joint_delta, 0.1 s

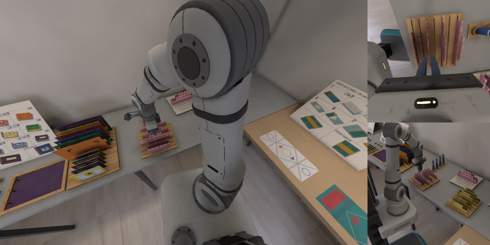R joints -35 11 128 0 41 115, 379 220 937, 0 0 -100, 99 16 0, 10. Torso joints 458. Camera -3 136 1482, 60 -12 -79, -19 -98 0

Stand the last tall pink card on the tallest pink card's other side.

R501502500500497499500
